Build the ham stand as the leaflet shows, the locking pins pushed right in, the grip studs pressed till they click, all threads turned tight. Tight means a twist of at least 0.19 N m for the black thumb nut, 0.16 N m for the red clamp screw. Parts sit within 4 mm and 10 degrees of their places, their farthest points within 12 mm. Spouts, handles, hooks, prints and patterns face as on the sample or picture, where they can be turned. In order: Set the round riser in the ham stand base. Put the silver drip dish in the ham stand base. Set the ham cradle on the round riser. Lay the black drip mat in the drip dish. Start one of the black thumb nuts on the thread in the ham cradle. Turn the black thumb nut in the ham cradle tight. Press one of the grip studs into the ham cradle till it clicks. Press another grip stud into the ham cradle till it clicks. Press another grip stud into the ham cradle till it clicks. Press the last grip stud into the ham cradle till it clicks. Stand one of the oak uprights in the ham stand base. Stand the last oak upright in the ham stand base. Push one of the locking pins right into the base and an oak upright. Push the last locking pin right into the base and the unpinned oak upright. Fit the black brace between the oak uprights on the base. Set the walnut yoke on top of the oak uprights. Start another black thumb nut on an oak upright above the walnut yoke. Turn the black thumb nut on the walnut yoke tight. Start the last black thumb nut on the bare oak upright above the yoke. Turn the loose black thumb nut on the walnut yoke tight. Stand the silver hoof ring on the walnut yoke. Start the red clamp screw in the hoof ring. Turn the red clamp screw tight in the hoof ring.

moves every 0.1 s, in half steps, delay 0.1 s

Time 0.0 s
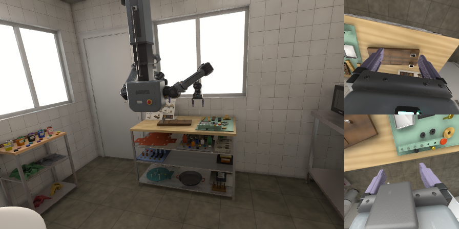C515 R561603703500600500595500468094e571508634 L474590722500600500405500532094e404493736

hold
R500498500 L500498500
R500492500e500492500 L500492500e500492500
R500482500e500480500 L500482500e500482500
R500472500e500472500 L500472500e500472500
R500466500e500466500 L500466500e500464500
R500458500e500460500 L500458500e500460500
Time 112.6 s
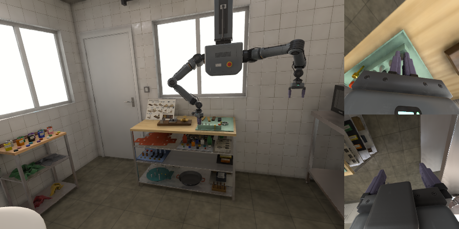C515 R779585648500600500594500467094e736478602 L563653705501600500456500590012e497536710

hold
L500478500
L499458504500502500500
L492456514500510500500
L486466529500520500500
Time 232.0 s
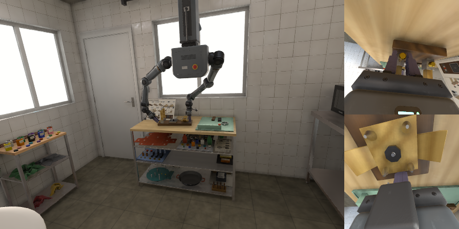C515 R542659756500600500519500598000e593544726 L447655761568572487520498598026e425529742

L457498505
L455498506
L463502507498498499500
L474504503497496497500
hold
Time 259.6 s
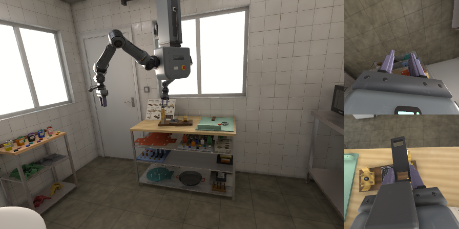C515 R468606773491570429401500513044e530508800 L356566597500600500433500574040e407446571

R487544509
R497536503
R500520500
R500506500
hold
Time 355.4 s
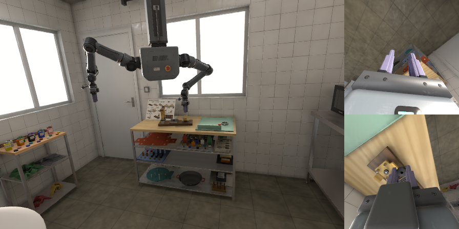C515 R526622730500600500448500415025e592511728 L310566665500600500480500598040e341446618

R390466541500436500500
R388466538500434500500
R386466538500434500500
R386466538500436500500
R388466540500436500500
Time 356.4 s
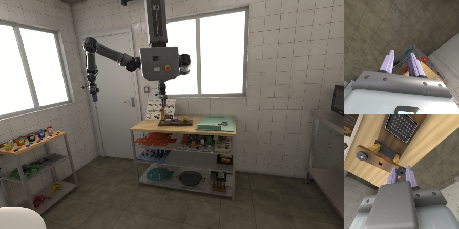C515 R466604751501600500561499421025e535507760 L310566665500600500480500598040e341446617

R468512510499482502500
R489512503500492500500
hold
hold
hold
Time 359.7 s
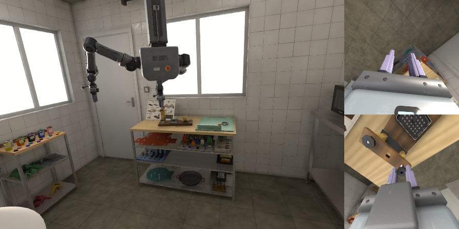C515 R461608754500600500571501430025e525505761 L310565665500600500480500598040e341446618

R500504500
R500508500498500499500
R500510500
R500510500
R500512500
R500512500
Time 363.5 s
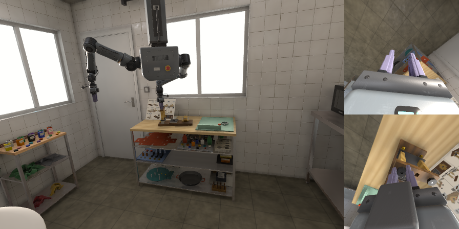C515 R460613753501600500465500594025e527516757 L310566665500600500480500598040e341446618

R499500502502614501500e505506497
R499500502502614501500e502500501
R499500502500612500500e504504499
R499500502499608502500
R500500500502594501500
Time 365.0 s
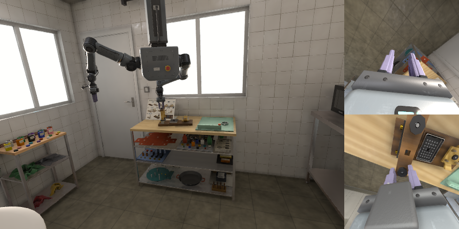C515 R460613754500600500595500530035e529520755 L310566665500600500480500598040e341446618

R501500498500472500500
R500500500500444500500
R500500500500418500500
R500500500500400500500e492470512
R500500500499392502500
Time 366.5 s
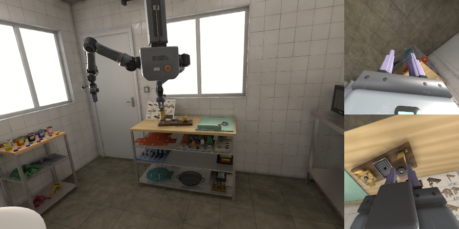C515 R461613754500600500403500526032e520501761 L310566665500600500480500598040e341446618

R499500502500390500500e489484501
R500500500500390500500e500500500
R501500498500390500500e500498500
R500500500500392500500e500498500
R500500500500390500500e500502500
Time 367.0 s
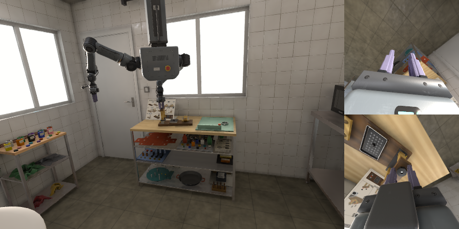C515 R460613754500600500429500430032e517496762 L310565665500600500480500598040e341446618

R500500500500390500500e502498501
R500498500500390500500e500500500
R500500500500390500500e500498500
R500500500498390499500e500500500
R500500500500390500500e500502500
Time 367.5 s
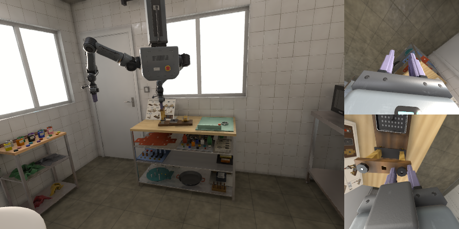C515 R461613754500600500525500403032e517496762 L310566665500600500480500598040e341446618

R500500500500394500500e494492500
R500500500500410500500
R499500502500430500486
R500500500500460500500
R500500500500486500500
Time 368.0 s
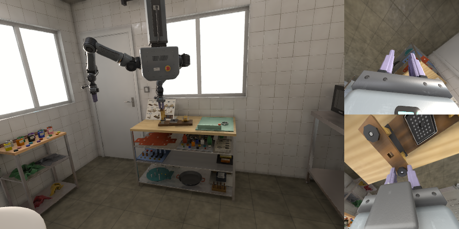C515 R460613754500600500588500452032e515493762 L310565665500600500480500598040e341446617

hold
hold
hold
R501500498500506500500
R501500498500530500500
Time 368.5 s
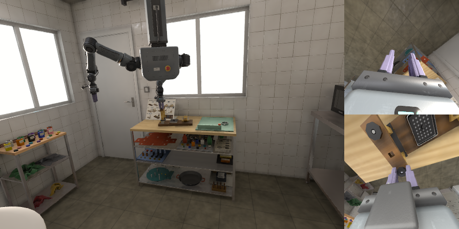C515 R460613754500600500589500454025e514492762 L310566665500600500480500598040e341446617

R500500500500558500490
R500500500498586499500
R500500500498608499500
R500500500500616500500
R498500499500616500500
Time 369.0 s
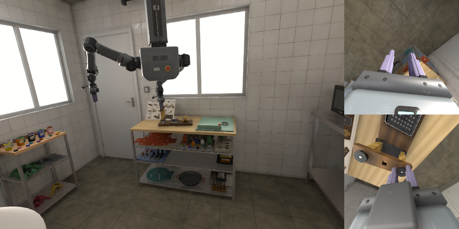C515 R461613754500600500535500406025e519499761 L310566665500600500480500598040e341446617

R498500499500616500500
R500500500500616500500
R500500500499618502500
R500500500501618502500
R498500499502616501500
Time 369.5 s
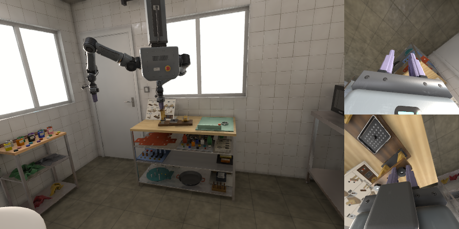C515 R461613754500600500432500427025e525509760 L310566665500600500480500598040e341446617

R498500501500616500500e511526491
R498500501500618500500
R499500502502618501500e508516494
R500500500502616501500e507508498
R499500502502616501500e504502499
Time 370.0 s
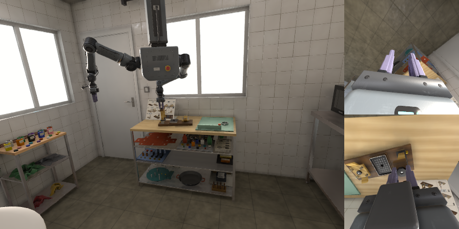C515 R460613753500600500404501528025e528516757 L310566665500600500480500598040e341446618

R499500502502616501500e502502499
R499500502502616501500e499496502
R499500502502618501500e499496502
R499500502500618500500e499496502
R499500502500618500500e502504499
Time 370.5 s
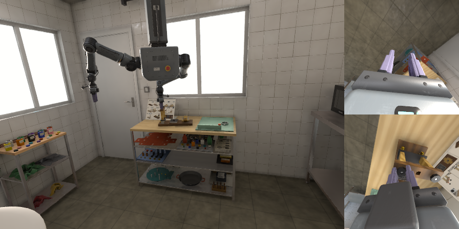C515 R460613753500600499482501598025e528516757 L310566665500600500480500598040e341446617

R500500500502616499500e501504498
R500500500502616499500e500498500
R500500500500614500500e498496501
R502500501500598500500
R502500501500574500500
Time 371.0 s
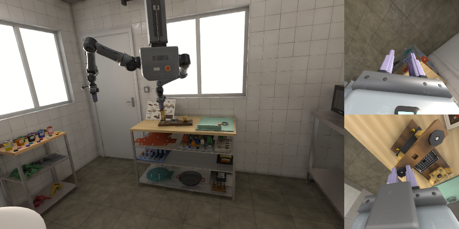C515 R460613754500600500578500563025e528516757 L310566665500600500480500598040e341446618

R500500500500542500500
hold
hold
R500500500500500500510
R500500500500500500507
hold
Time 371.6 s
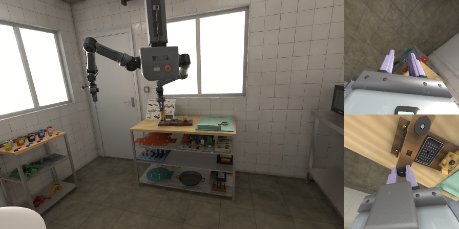C515 R460613754500600500592500540025e529519756 L310566665500600500480500598040e341446617

hold
R500500500500496500500
R500500500500472500500
R500500500500444500500
R500500500500418500500e489472511
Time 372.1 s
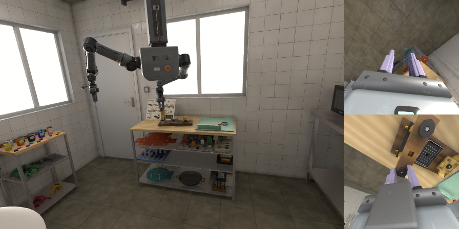C515 R460613754500600500585500553032e529518756 L310566665500600500480500598040e341446617

R500500500500400500500
R500498500500392500500
R500500500500390500500
R500500500500390500500e483466510
R500500500500390500500
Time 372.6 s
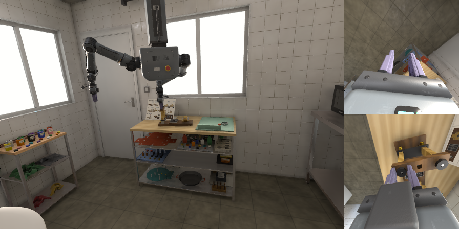C515 R460613754500600500505500600032e526511759 L310566665500600500480500598040e341446617

R500498500500390500500
R500500500500390500500
R500500500500390500500e478464506
R500500500500390500500
R500498500500390500500
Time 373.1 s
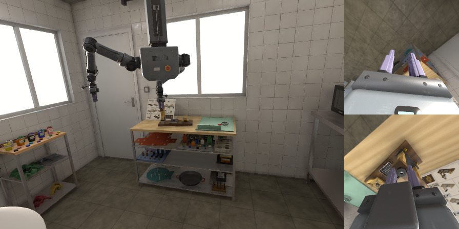C515 R460613754501600500416500554032e520502761 L310566665500600500480500598040e341446617

R500500500499390502500
R500500500500392500500e489482501
R500500500500390500500e500500500
R500500500500390500500e506508500
R502500501500390500500e500498500
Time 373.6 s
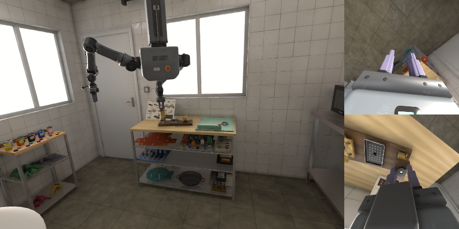C515 R460613754500600500411500455032e517496762 L310565665500600500480500598040e341446617

R500500500500390500500e500500500
R500500500500390500500e500500500
R500500500500390500500e500498500
R498500499500390500500e500500500
R500500500500390500500e500500500
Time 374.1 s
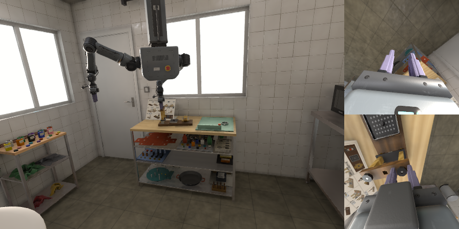C515 R460613754500600500494500400032e517496762 L310565665500600500480500598040e341446618

R502500501500390500500e502498501
R499500502500390500500e502500501
R500500500500394500500e494494500
R500500500500408500500
R500500500500428500486
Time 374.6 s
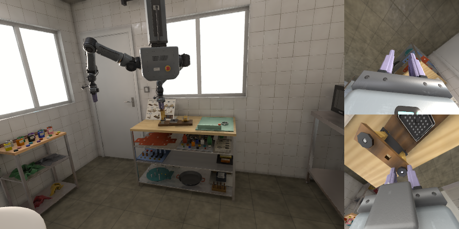C515 R460613754500600500581500442032e517496762 L310566665500600500480500598040e341446617

R501500498498460499500
R500498500
hold
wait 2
R500500500502504501500
R500500500502528501490
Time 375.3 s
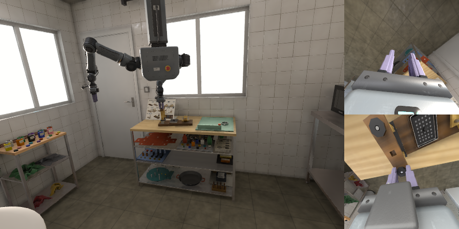C515 R460613754500600499593500464025e514493762 L310566665500600500480500598040e341446617

R499500502500556500500
R499500502500582500500
R500500500500600500500
R500500500500608500500
R500500500500610500500
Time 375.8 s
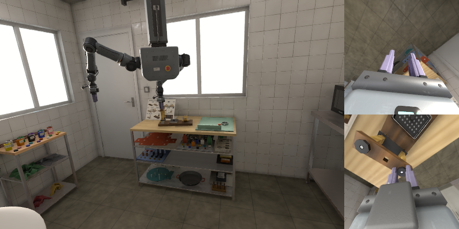C515 R460613754500600500557500418025e519499761 L310566665500600500480500598040e341446617

R500500500500610500500
R500500500500610500500
R500500500500610500500
R498500499500610500500
R500500500500610500500
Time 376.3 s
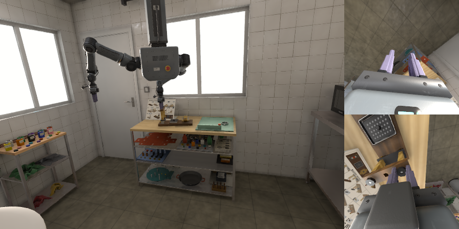C515 R461613754500600500458500409025e525508760 L310566665500600500480500598040e341446617

R500500500500610500500
R500500500500610500500
R500500500500610500500e506522491
R500500500500610500500e501504498
R500500500500610500500
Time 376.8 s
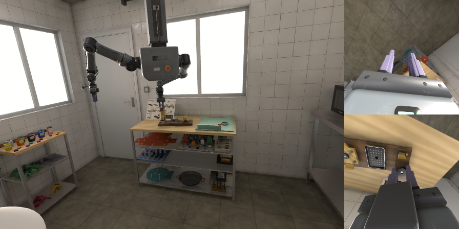C515 R461613754500600500401500490025e528516757 L310565665500600500480500598040e341446617

R500500500500610500500e498500499
R500500500500610500500
R498500501500610500500e498496501
R498500499500610500500
R499500502500610500500e499496502
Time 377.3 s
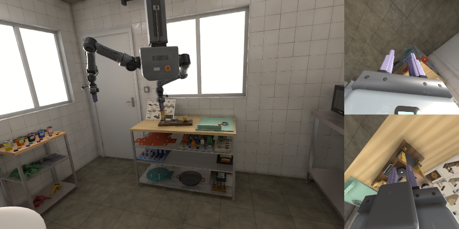C515 R461613754500600500441500581025e528517757 L310566665500600500480500598040e341446618

R500500500502610501500
R500500500502610501500e499496502
R500500500502610501500e499494502
R499500502500610500500e499494502
R499500502500606500500
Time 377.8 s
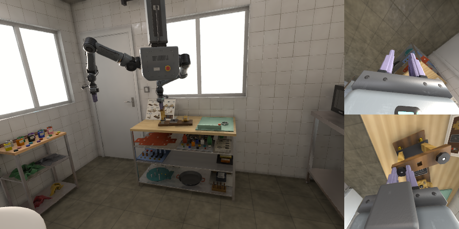C515 R460613753500600500540500592025e528517757 L310565665500600500480500598040e341446617

R499500502500590500500
R500500500502572501500e505512495
R500500500502540501500
hold
R499500502500502500500
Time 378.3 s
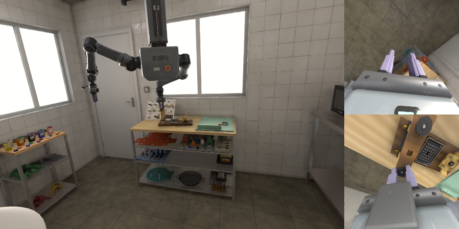C515 R460613753500600500591500541025e529519756 L310566665500600500480500598040e341446617

hold
hold
R500500500502500501510
R500500500502500501507
hold
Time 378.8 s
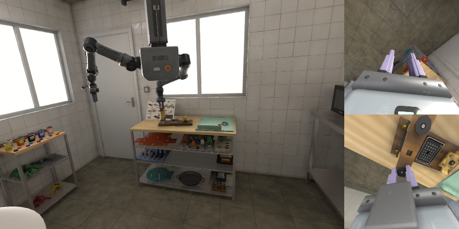C515 R460613754500600499591500540025e529519756 L310566665500600500480500598040e341446617

hold
hold
hold
R500500500500496500500
R500500500500472500500
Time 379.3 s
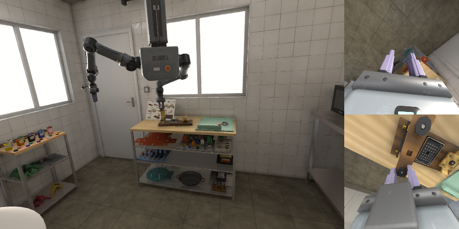C515 R460613754500600500591500540032e529519756 L310566665500600500480500598040e341446617

R500500500500444500500
R500500500500418500500
R500500500500400500500
R500498500500392500500e489470511
R500500500500390500500
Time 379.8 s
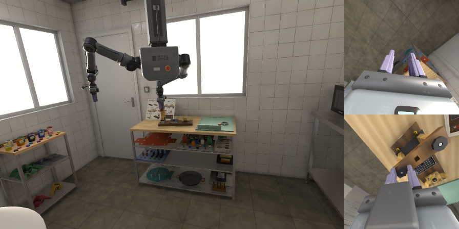C515 R460613754500600500554500584032e528516757 L310566665500600500480500598040e341446617

R500500500500390500500
R501500498500390500500e483466510
R500498500500390500500
R499498502500390500500
R500500500500390500500e479466507
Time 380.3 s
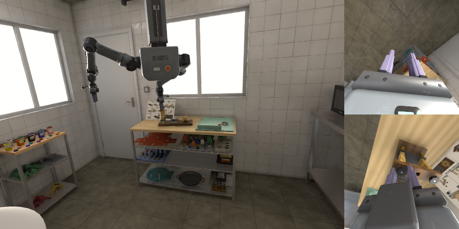C515 R460613754500600500454500589032e524507760 L310565665500600500480500598040e341446617

R500500500500390500500
R500500500500390500500
R500500500500390500500
R500500500500390500500e485476502
R500500500500390500500e489484501
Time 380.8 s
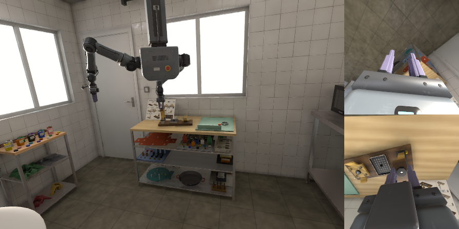C515 R460613754500600500400500505032e518498761 L310566665500600500480500598040e341446617

R500500500500390500500e500498500
R500500500500390500500e506506500
R500500500500390500500e500498500
R500500500500390500500e500500500
R500500500500390500500e500500500
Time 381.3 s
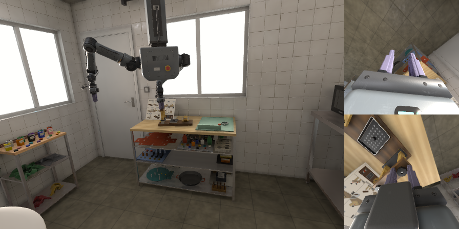C515 R461613754500600500445500416032e517497762 L310566665500600500480500598040e341446617

R502500501500390500500e502498501
R500500500500390500500e502498501
R500500500500390500500e500500500
R500500500498390499500e500500500
R500500500498392499500e500502500
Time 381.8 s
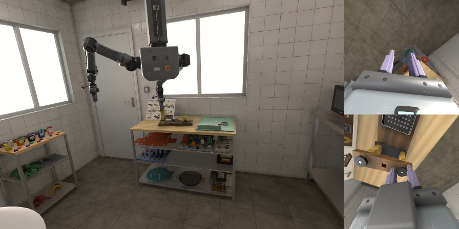C515 R461613754500600500544500410032e517497762 L310566665500600500480500598040e341446617

R500500500500408500500
R500500500500430500486
R499500502500460500500
hold
R501500498
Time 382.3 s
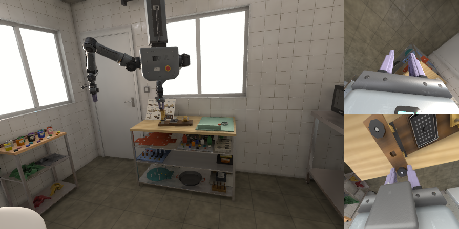C515 R460613754500600500593500464028e515494762 L310565665500600500480500598040e341446617

R501500498500506500500
R500500500500528500500
R500500500500556500500
R500500500500584500490
R500500500500600500500
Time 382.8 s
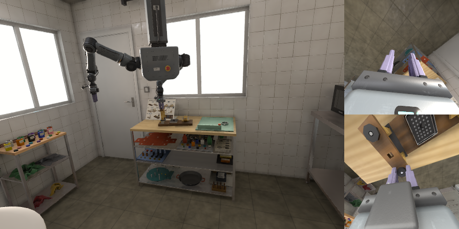C515 R460613754500600500584500445025e517496762 L310566665500600500480500598040e341446617

R500500500500608500500
R500500500500610500500
R500500500500610500500
R498500499500610500500
R498500499500610500500
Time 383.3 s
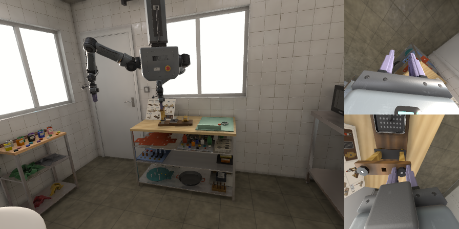C515 R461613754500600500499500400025e523506760 L310566665500600500480500598040e341446617

R500500500502610501500
R500500500501610502500
R499500502499610502500
R498500501500610500500
R498500501502610501500e506516493
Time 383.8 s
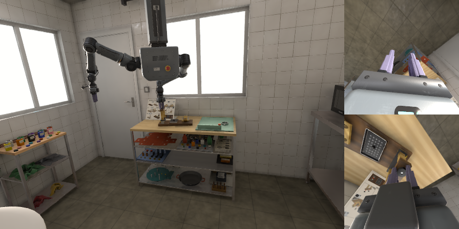C515 R461614754500600499413500451025e527515758 L310566665500600500480500598040e341446617

R499500502502610501500e502502499
R499500502502610501500e502498501
R499500502502610501500e502500501
R499500502502610501500e499496502
R499500502502610501500e500500500
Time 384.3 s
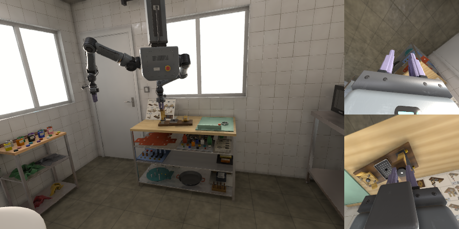C515 R460614753500600500413500550025e528517757 L310566665500600500480500598040e341446617

R499500502500610500500e500500500
R500500500500610500500e502502499
R502500501500610500500e500500500
R500500500502610499500e500500500
R500500500501612498500e498502499
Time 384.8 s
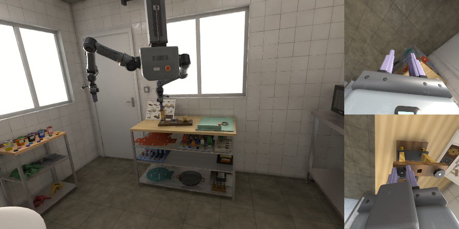C515 R460614754500600499499501600025e528517757 L310565665500600500480500598040e341446617

R500500500500610500500e501504498
R500500500500608500500e500500500
R500500500500592500500e498496501
R500500500500570500500
R500500500500540500500
